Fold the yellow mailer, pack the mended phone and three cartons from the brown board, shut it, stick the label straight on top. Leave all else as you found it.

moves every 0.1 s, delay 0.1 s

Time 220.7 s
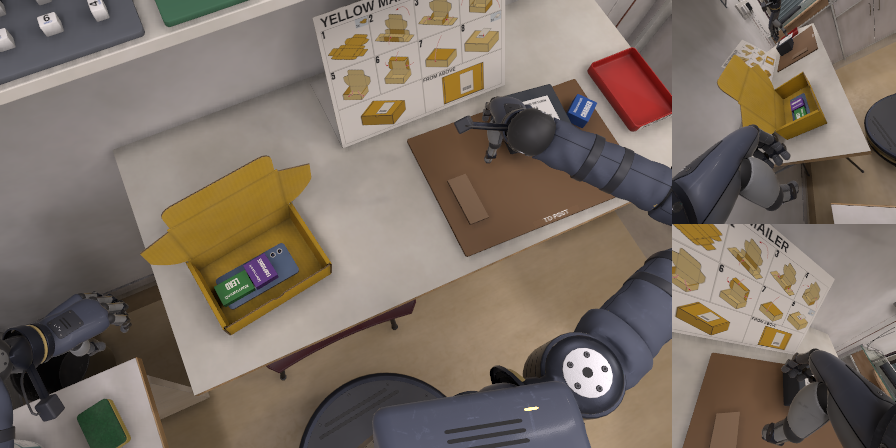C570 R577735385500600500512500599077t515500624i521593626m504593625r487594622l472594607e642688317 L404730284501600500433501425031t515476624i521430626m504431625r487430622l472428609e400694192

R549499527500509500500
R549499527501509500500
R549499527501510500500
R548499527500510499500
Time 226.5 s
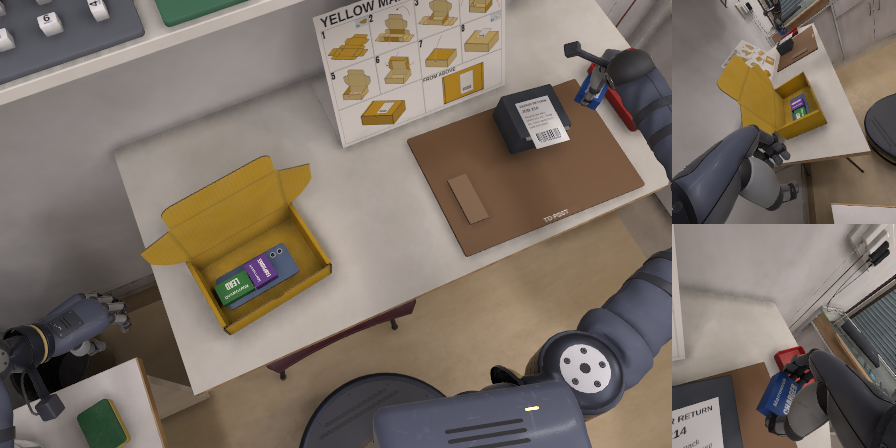C570 R632741417500600501547499588052t516512624i521580625m504580625r488579622l472575609e642689317 L404730284501600500433501425031t515476624i521430626m504431625r487430622l472428609e400693192

R452488473499491500500t499523496r500497500
R451491472500491500500
R450492473500491501500
R450494473499491501500
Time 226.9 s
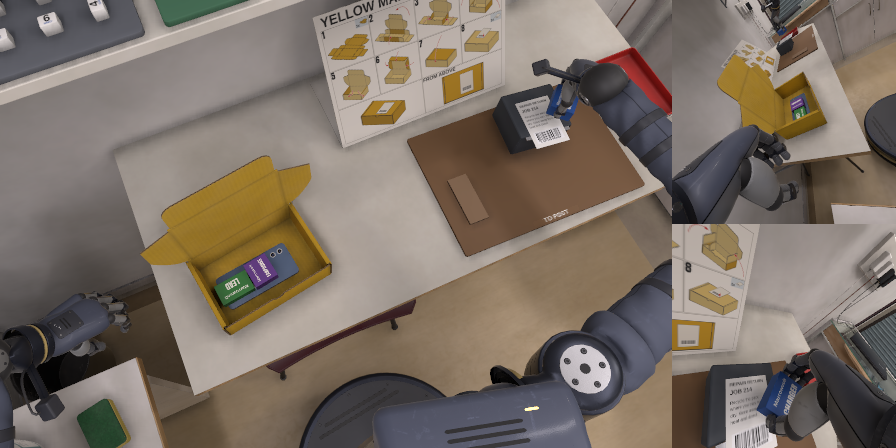C570 R612736405500600501535499594052t515512624i521580625m504580625r487580622l472575609e645688312 L404730284501600500433501425031t515476624i521430626m504431625r487430622l472428609e400693192

R450497472499490500500
R449499472499490500500
R449500472499490501500
R450500473499490501500
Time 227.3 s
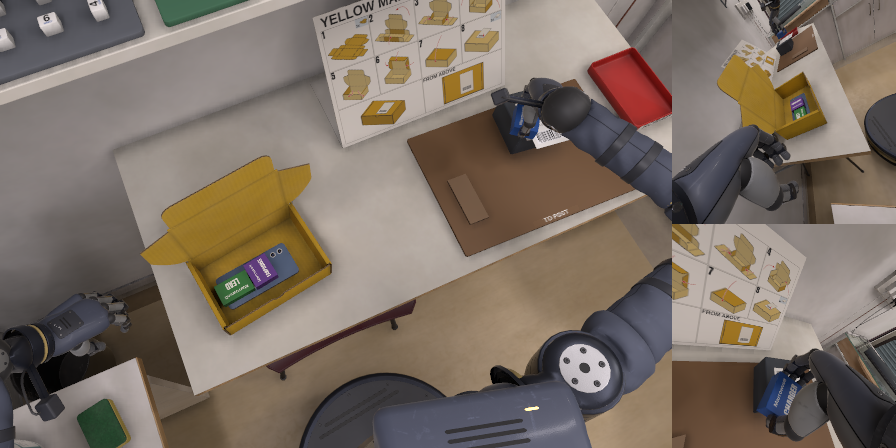C570 R590735393500600501521499598052t515512624i521580625m504580625r487580622l472575609e645688313 L404730284501600500433501425031t515476624i521430626m504431625r487430622l472428609e400693192

R451500473499490500500e490498513 Le499500500
R450500472499490500500e487497516 Le499500500
R450499472500490500500e484498518
R450500472500490500500e480500521
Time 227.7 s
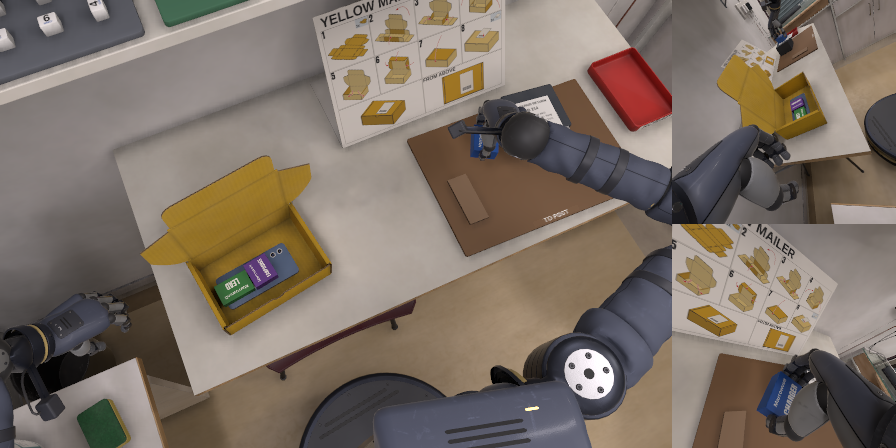C570 R568735380500600500506500600052t515512624i521580625m504580625r487580622l472575609e641688318 L404730284501600500433501425031t515476624i521430626m504431625r487430622l472428609e400693192

R450500473500490500500e478499523
R451500473499490501500e474498523
R451500473499490501500
R450500472500490500500
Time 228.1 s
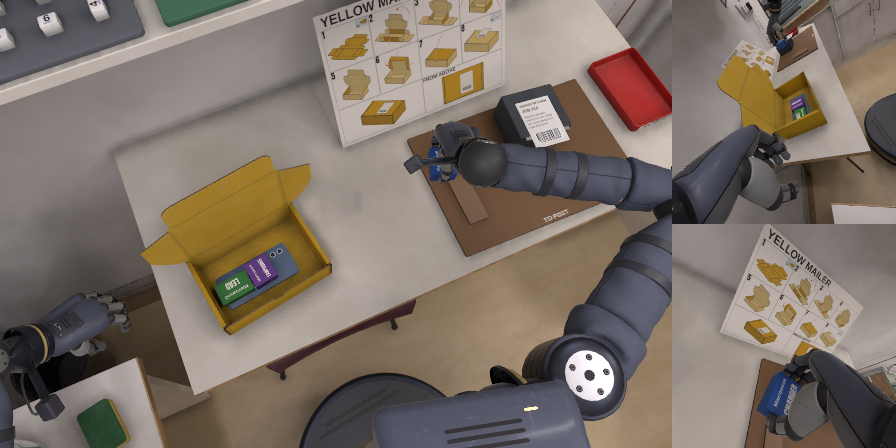C570 R546735368500600500491500600052t515512624i521580625m504580625r487580622l472575609e631687328 L404730284501600500433501425031t515476624i521430626m504431625r487430622l472428609e400693192

R450500472500490500500
R450499473499490500500e459498524
R451500472499490500500e456496522 Le500501499
R451500472500490500500e453497519
